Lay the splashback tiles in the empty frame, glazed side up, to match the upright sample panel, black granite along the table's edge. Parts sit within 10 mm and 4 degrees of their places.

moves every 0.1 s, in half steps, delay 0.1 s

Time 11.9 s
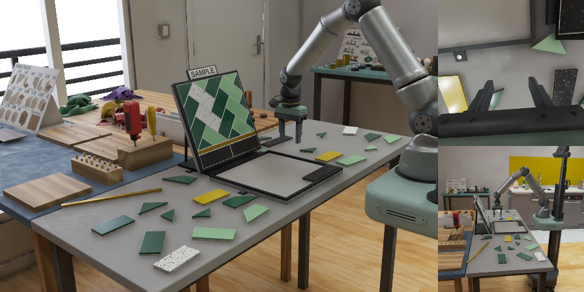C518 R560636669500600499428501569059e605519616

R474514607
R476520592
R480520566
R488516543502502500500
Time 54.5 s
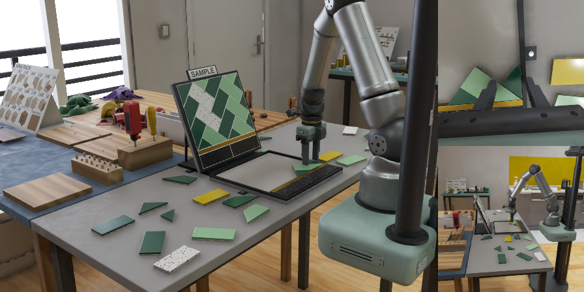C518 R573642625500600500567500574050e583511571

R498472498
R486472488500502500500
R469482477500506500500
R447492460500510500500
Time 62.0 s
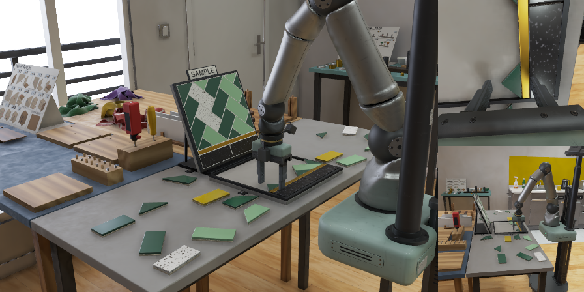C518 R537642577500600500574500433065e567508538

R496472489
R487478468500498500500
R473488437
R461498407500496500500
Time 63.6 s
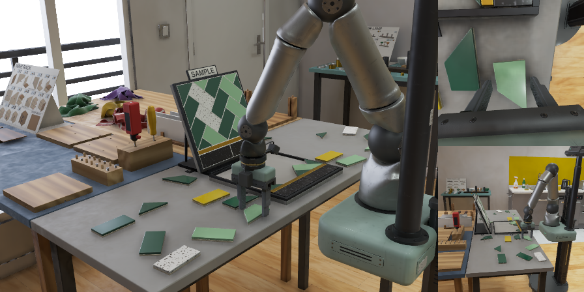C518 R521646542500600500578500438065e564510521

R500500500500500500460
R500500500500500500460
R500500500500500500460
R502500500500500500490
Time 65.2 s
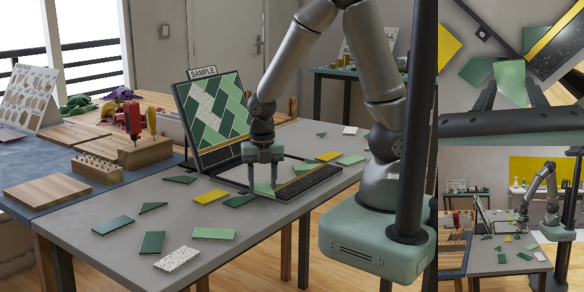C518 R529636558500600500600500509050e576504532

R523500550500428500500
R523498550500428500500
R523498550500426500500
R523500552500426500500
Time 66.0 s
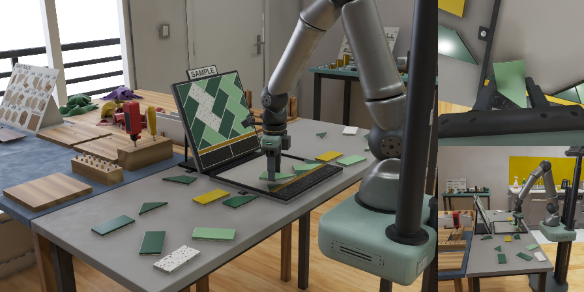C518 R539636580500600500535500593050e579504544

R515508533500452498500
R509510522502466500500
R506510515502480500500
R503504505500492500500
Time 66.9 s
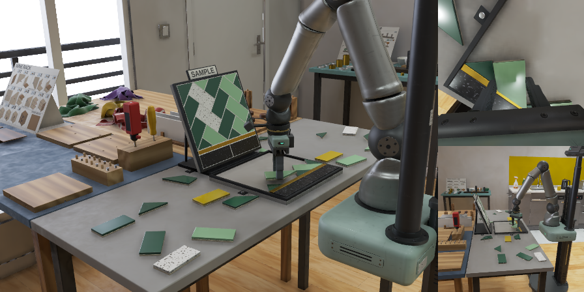C518 R542638588500600500495500600050e578505549

R500518500
R500514500
R503508496
R503504494
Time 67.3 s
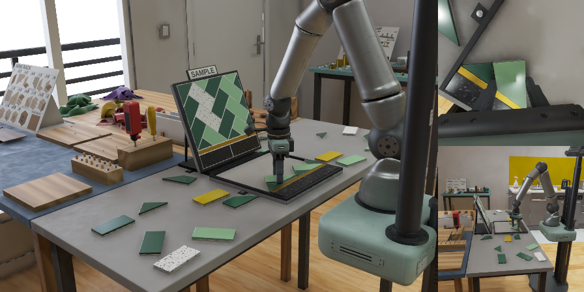C518 R542641588500600500495500600050e575507551

R503500496
hold
hold
R500500500498500500515
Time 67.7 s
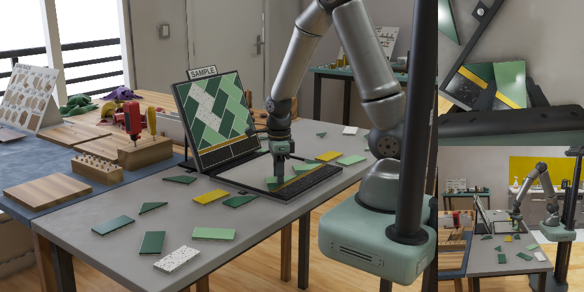C518 R543642588500600500495500600050e575507551

hold
hold
hold
R500492500
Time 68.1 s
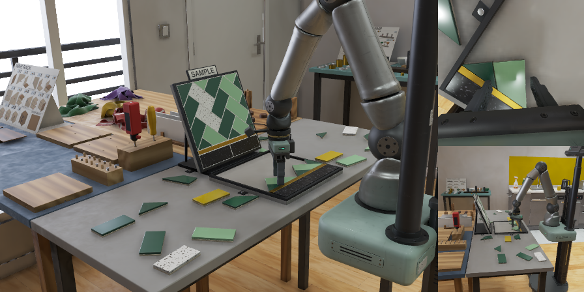C518 R543642588500600499495501600065e575507552

R500476500
R493470495502498500500
R476478486500496500500
R451488475500492500500
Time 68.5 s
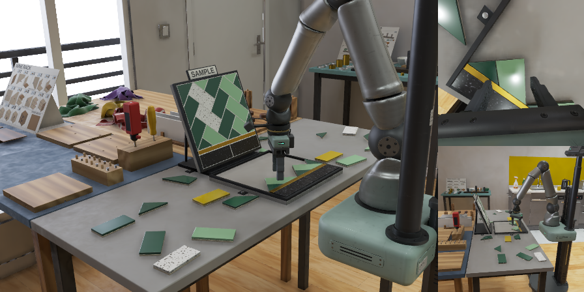C518 R542637587500600500494500600065e578505549

R429496463500486500500
R410498452500482500500
R397500446500480500500
R391500441500478500500
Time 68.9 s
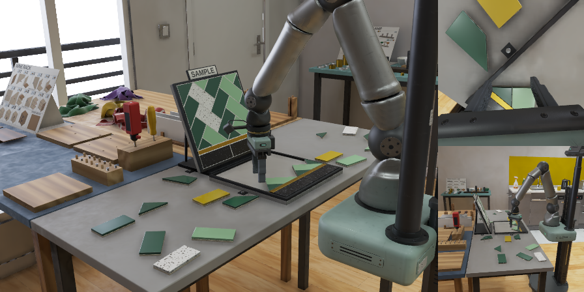C518 R525636578500600500483500599065e573507547

R389500441500478500500
R387500441500478502500e440528481
R387500441500478502500
R389500441500478502500
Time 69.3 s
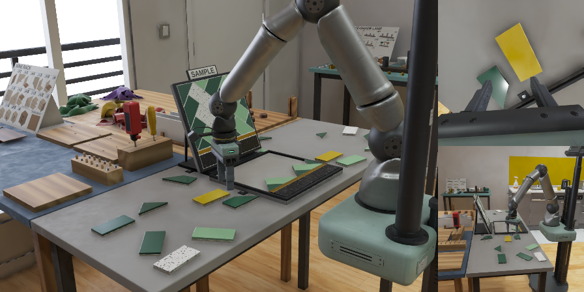C518 R500636565500600500466500594065e561512543

R391502443500478500500
R391502443500478500500
R389500441500478502500
R389500443498478502500
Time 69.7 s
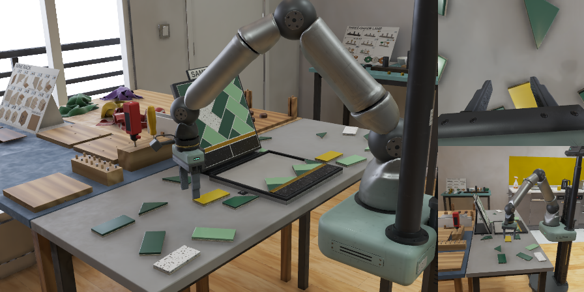C518 R476636552501600500451500587065e547520539

R389500441500478500500
R389502443500478500500
R389504441500478502500
R395510446500480502500
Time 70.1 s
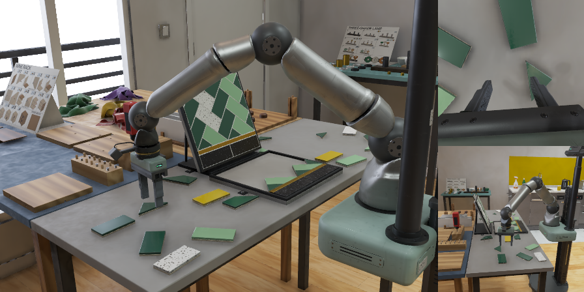C518 R451636539501600500437501577065e533534536

R406518452500482502500
R427522463500486502500
R449518474500490502500
R470516485500494502500
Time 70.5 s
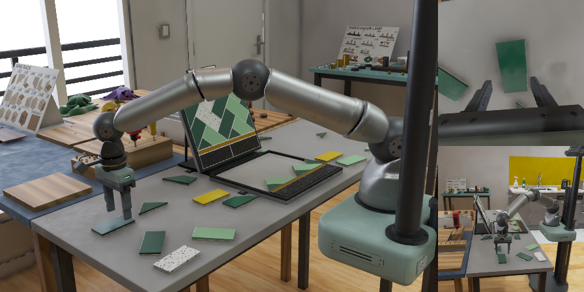C518 R433640529501600500428501569065e520555532

R486524496
R496526499
R500520500
R500512500
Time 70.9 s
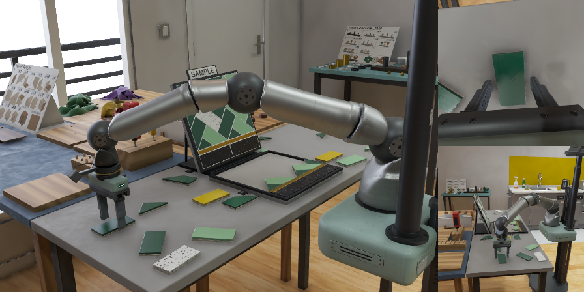C518 R430645528501600500426500568065e517562531

hold
hold
hold
R500500500500500500460
R500500500500500500460
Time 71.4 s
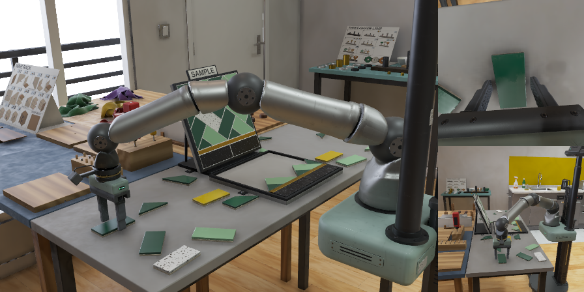C518 R430646528500600500426500568065e517562531

R500500500500500500460
R500500500500500500490
R500490500500500500490
R500474500500500500490
R509460507500504500500
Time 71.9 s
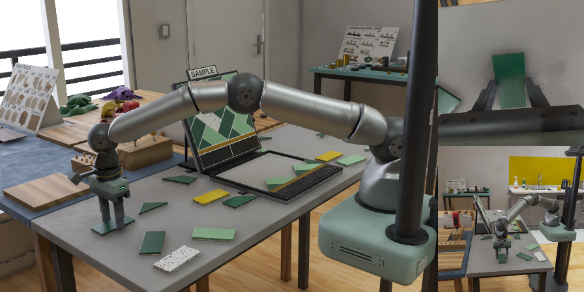C518 R430645528500600500426500568050e517562531

R524456516500512500500e524446500
R546464531500524500500
R568478544500538500500
R586490559500550500500
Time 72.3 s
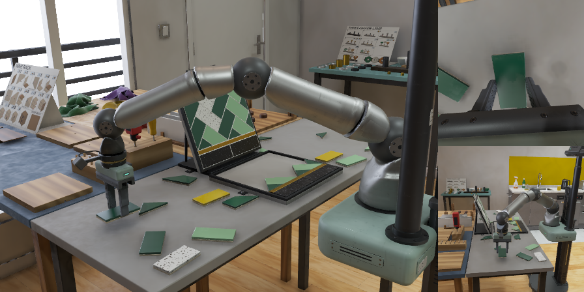C518 R435637532500600500433500575050e522551532

R599494567500556500500
R607496568500558498500
R609498569500558498500
R607500570500560498500
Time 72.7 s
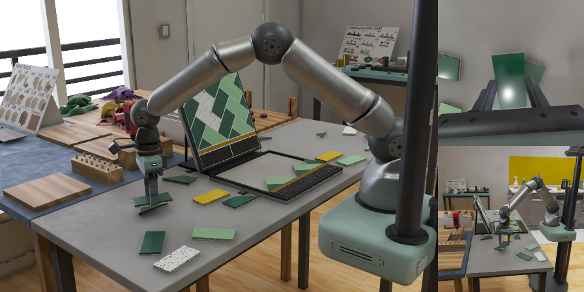C518 R456636546499600500469500595050e535532535

R607500572500560498500
R607500570500558498500e551456508
R607498570500558500500e549462507
R607498570500560500500
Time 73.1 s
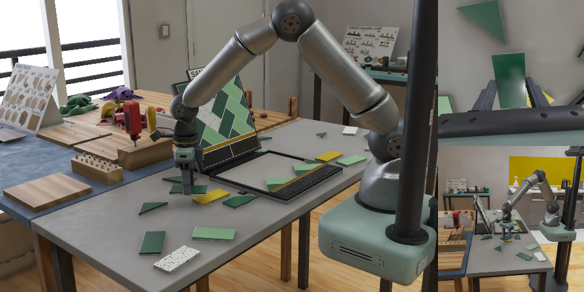C518 R480636562500600500514500599050e547520538

R607500570500560498500
R607500570500560498500
R605498570500558500500
R605498570500558500500
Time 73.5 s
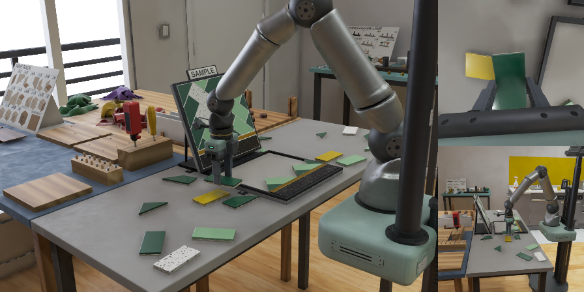C518 R504636577500600500558500582050e557513541

R607500570500560498500
R607500570500560498500
R607498570500558500500
R602500566500554500500
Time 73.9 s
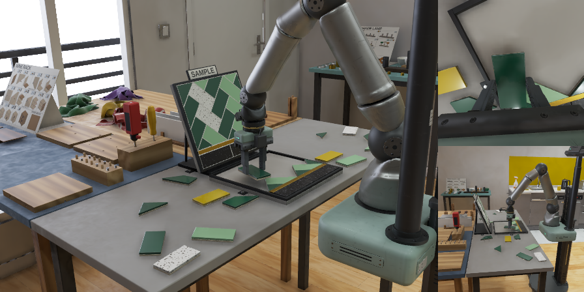C518 R527636593500600500588500548050e566510546

R589504558500550500500e509500522
R570508547500540498500
R548512533500526498500
R527510520500516500500
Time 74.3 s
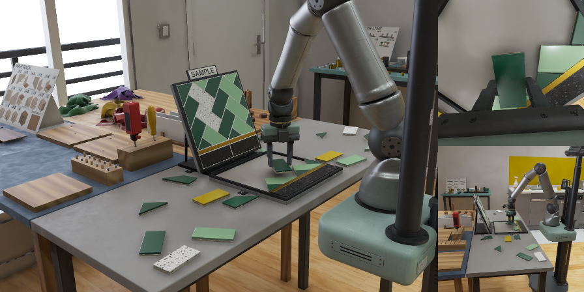C518 R547637606500600500599500512050e569509551

R511504508
hold
hold
hold
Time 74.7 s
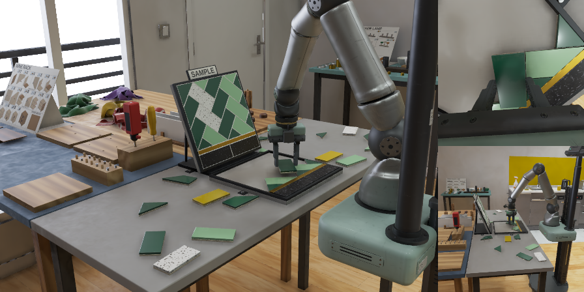C518 R551638608500600500600500505050e569510553

hold
R500508500
R500516500
R500518500
R500514498
